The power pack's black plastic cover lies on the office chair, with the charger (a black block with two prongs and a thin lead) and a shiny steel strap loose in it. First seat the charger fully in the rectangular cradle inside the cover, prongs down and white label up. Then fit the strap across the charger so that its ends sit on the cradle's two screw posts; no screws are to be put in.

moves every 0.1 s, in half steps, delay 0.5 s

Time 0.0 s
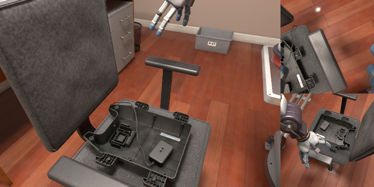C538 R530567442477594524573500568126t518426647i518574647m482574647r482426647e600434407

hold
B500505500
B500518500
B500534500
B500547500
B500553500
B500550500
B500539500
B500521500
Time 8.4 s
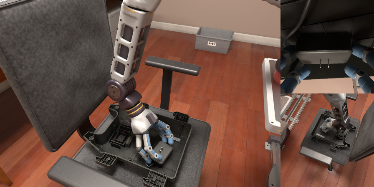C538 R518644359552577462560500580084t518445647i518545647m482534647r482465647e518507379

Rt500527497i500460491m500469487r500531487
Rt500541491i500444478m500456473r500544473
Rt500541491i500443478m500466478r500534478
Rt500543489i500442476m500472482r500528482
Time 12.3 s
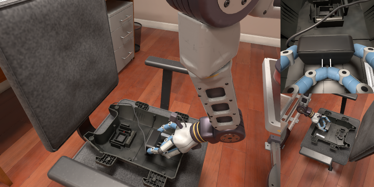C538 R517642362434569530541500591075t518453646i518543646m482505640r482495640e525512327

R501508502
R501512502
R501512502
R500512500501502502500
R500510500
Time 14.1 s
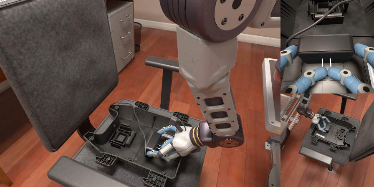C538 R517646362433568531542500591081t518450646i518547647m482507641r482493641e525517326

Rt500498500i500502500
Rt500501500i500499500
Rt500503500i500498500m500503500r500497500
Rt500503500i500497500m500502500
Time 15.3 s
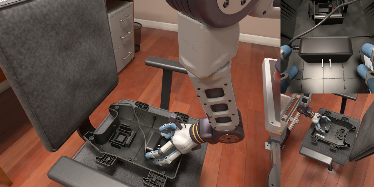C538 R518642361437572530542500591105t519438647i518559647m482557647r482443647e525512327

R472494510483500466500
R473494508481498467500
R474496509478498466500
R474498511480500465500
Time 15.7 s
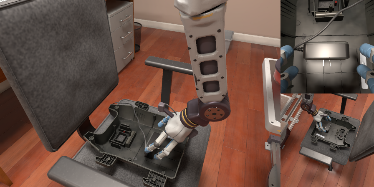C538 R517636362455587521542500591100t518442647i518557647m482557647r482443647e527491341

R476498510483500466500
R477500508483498466500
R477502508487498464500
R477504508490498463500
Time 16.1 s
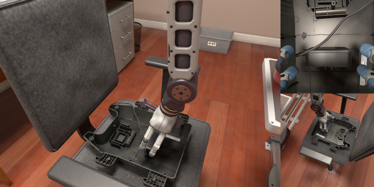C538 R512636364474596511541501591099t518443647i518557647m482557647r482443647e529481356

R481506506490498463500
R481508506488498464500
R484508507485498465500
R484508507485498465500
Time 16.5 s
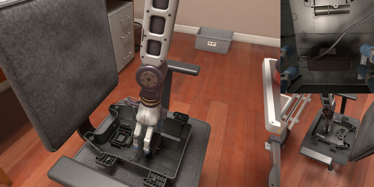C538 R508636366501600496541503591099t518443647i518557647m482557647r482443647e529481367

R486508504487498471500
R488506503490498478500
R495504502494498485500
hold
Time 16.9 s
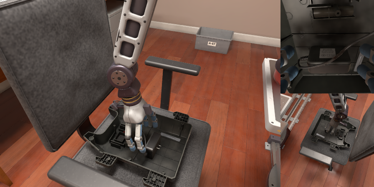C538 R504637367527596489540499592099t518443647i518557647m482557647r482443647e524488372

hold
hold
R500502500500502500500
R507510501500506500500
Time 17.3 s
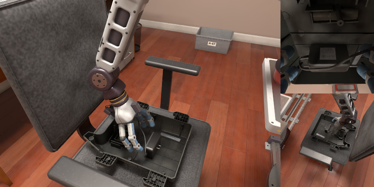C538 R502638368545587481538500592099t518443647i518557647m482557647r482443647e520500376

R516520502500508500500
R520526500
R515526495
R509516496
R504506498
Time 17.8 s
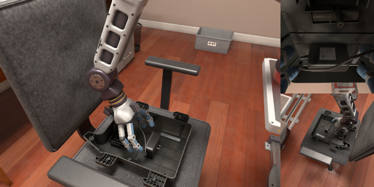C538 R502638368546587481538500592099t518443647i518557647m482557647r482443647e519502376

hold
hold
Rt500503500i500496500m500496500r500504500
Rt500507500i500493500m500493500r500507500
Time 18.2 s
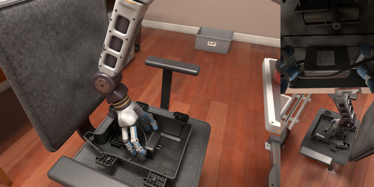C538 R505643368546587479542500591099t518443647i518557647m482557647r482443647e519504377

Rt500509500i500490500m500490500r500510500
Rt500510500i500489500m500489500r500511500
Ri500489500m500488500r500512500
Rt500505500i500488500m500499500r500499500
Rt500505500i500488500m500501500r500499500
Rt500506500i500488500
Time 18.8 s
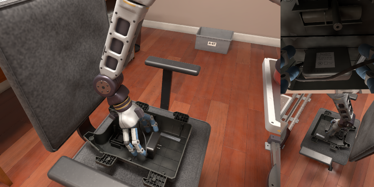C538 R506643368546587479542500591092t518446647i518554647m482554647r482446646e518504377

Rt500507500i500488500
Rt500509500i500488500
Rt500510500i500488500
Rt500511500i500495500
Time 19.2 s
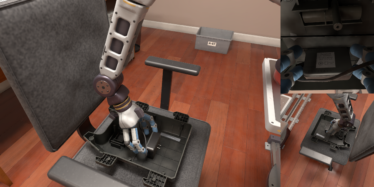C538 R506643368546587479542500591070t518456647i518541647m482547647r482452647e518504377

Rt500511500i500495500
Rt500511500i500497500
Rt500504499i500492498m500491500r500509500
Rt500514494i500476490m500471496r500529496
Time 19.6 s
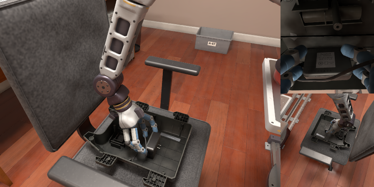C538 R506643368546587479542500591051t518462647i518529647m482548646r482451646e518504377

Rt500525488i500461479m500453488r500547488
Rt500530483i500459471m500442479r500558479
Rt500522487i500471479m500442478r500558478
Ri500473480r500558478
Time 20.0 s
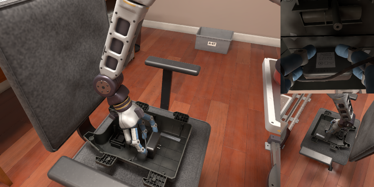C538 R506643368546587479542500591026t518478647i518520647m482548646r482451646e518504377

hold
Rt500523487i500473480
hold
Rr500558478
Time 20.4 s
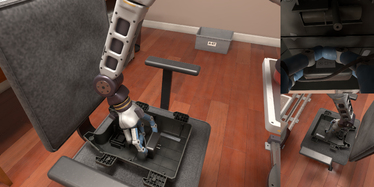C538 R506643368546587479542500591000t518490642i518499639m482545646r482454646e518505377

Ri500472479m500442477
hold
Rt500523486
hold
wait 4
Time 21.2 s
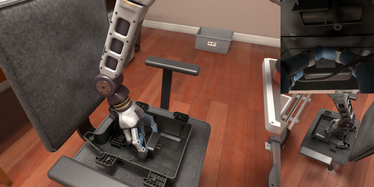C538 R506643368546587479542500591000t518490643i518499639m482545646r482454646e518504377

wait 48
R502484499503500507500
R502466499507500516500
R500452500510500524500
R498452501513500529500
R496460502515500533500
R493470503515500533500
R491480504511500535500
R489484505508500538500
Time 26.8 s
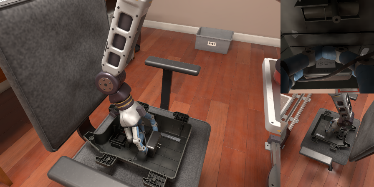C538 R506640368541589481542500591000t518490643i518499639m482545646r482454646e520499376

R490486507508500538500
R490486507512500536500
R491488504513500536500
R491490504515500535500
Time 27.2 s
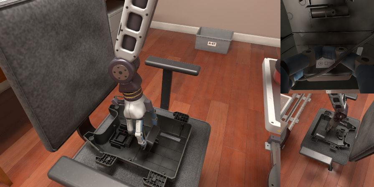C538 R504633369519598491542500591000t518490643i518499639m482545646r482454646e527484372

R489490505519500533500
R490488507521500532500
R489490505521502532500
R487492506521502532500
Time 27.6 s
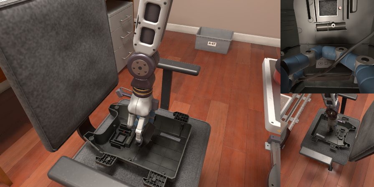C538 R502630370496600496541505591000t518490643i518499639m482545646r482454646e531476370

R485494506519502533500
R486496508515500535500
R484500507513500536500
R482502508513500536500
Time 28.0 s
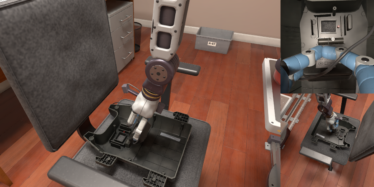C538 R498627371469595510540503592000t518490643i518499639m482545646r482454646e532475365

R482504508514500537500
R482504508514500537500
R480506509512500536500
R480508509510500533500
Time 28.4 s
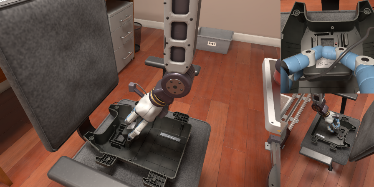C538 R495626373448583522540501592000t518490643i518499639m482545646r482454646e530480359

R485522506508500523500
R489532505506500513500
R495524502503500507500
hold
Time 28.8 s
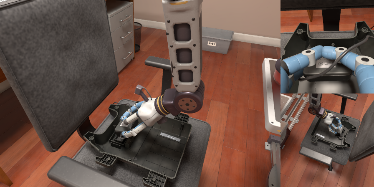C538 R491626374431567528540502592000t518490643i518499639m482545646r482454646e524492354

R500500500
hold
hold
hold
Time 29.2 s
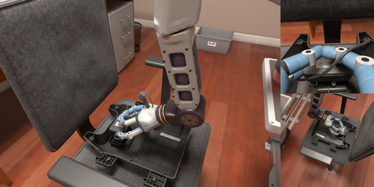C538 R487629376420550532539504592000t518490643i518499639m482545646r482454646e519506352

hold
hold
hold
R500500500
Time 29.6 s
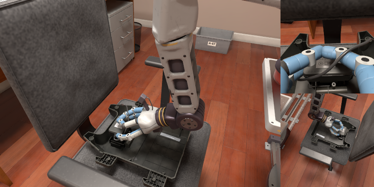C538 R486631376419548533539504592000t518490643i518499639m482545646r482454646e519508352

R500504500501498502500
R498508501502496504500
R498510501
R500510500
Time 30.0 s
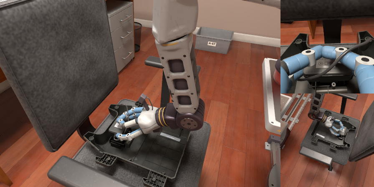C538 R486631376419548533539504592000t518490643i518499639m482545646r482454646e519508352

R502512499
R500512500
R500510500
R500510500
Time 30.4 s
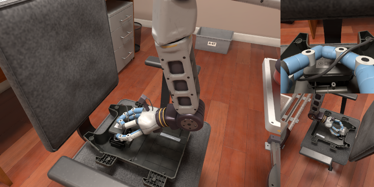C538 R486631376418548532538504592000t518490643i518499639m482545646r482454646e518510353

R502512499
R500512500
R500510500
R500510500
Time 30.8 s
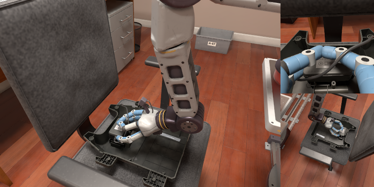C538 R486634376417547532538504593000t518490643i518499639m482545646r482454646e518513353

R500512500
R500512500
R500512500
R500510500
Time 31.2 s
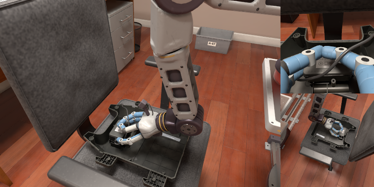C538 R486636376418547532538504593000t518490643i518499639m482545646r482454646e517515352

R500508500
hold
R500500500
hold
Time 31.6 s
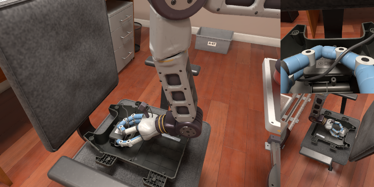C538 R486639377418547532538504593000t518490643i518499639m482545646r482454646e517518352

hold
hold
hold
hold
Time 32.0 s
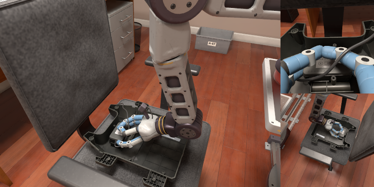C538 R486640377417547532538504593000t518490643i518499639m482545646r482454646e516519352

hold
hold
hold
hold
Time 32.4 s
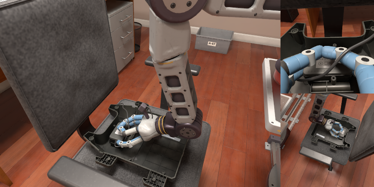C538 R486640377417547532538504593000t518490643i518499639m482545646r482454646e516519352

hold
Rm500442478
Rt500511495i500486492m500453487r500547487
Rt500481505i500522508m500483500r500518500
Rt500458505i500553508m500508501r500493501
Rt500458503i500554507m500512500r500489500
R500502500t500470499i500541500m500514499r500488499
Rm500516499r500492499
Rm500517499r500497500
Rm500505500r500498500
Rm500498500
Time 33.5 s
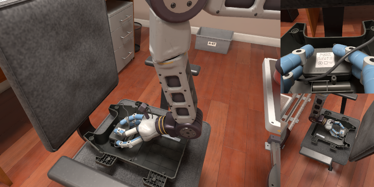C538 R486640376417547532538504593050t518463648i518528648m482546647r482451647e516519352

Rm500495500
hold
R500498500
R507486497500500496500
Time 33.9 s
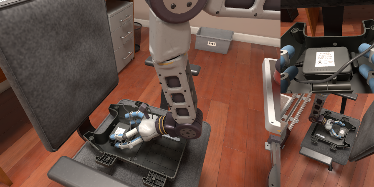C538 R486640377418547532538504593097t518443646i518556647m482562646r482443647e516519352

R516472493499500492500
R518466492496500482500r500500499
R515468495492502473500r500501500
R511468495493502470500
R511470495493500470500
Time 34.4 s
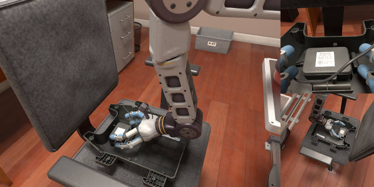C538 R486640376417547532538504593098t518443646i518557646m482558646r482443647e516519352

R507482497496500480500
hold
R500500500
hold
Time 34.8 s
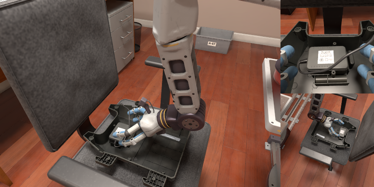C538 R489634375424557530538502592098t518443646i518557646m482558646r482443646e519506352

R500500500
hold
R497500499498500501500
R481502497492496497500
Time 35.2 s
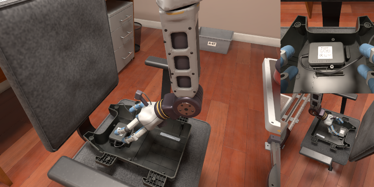C538 R491631374432568529538499592098t518443646i518557646m482558646r482443647e523494354

R461502495483494492500
R447502495480492489500
R447502493480492489500
R470514496486494493500
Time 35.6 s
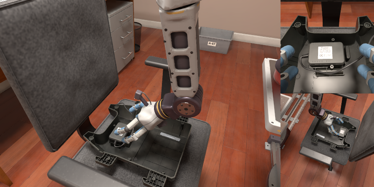C538 R491630374433568529538499592098t518443646i518557646m482558646r482443647e523494354

R492522497
R512522493
R520514491
R525508491
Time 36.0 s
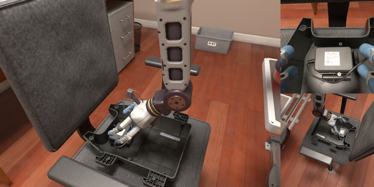C538 R486631374434572521536505593098t518443646i518557646m482558646r482443647e524491360

R526508491
R524514490m500499501
R524520490
R526528491497500499500
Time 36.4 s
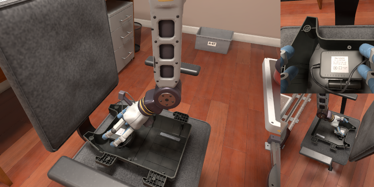C538 R481635372436576513533511594098t518443646i518557646m482558646r482443647e523493363

R524520490
R524512490
R524506490
R520494491
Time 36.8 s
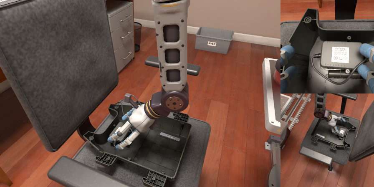C538 R486635370436576514533510594098t518443646i518557646m482558646r482443647e523494360

R515480495
R512466503
R514458516
R517454523
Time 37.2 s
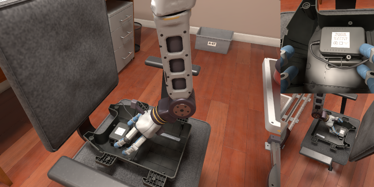C538 R491640368436576513533511594098t518443646i518557646m482557647r482443647e521498357

R521456528
R515472520
R506488508
hold
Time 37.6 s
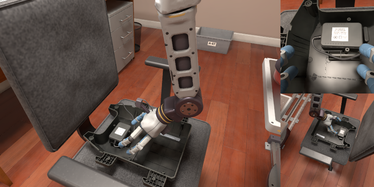C538 R495636367436576513533511594098t518443646i518557646m482557647r482443647e522495356

hold
hold
hold
hold
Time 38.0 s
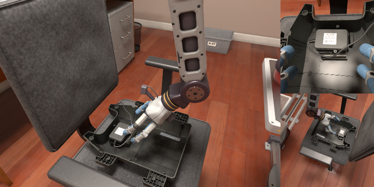C538 R498628372436576513533511594098t518443646i518557646m482557647r482443647e526487362

R488500518503504492500
R478498538508508483500
R470494555509512476500
R468494562511514471500
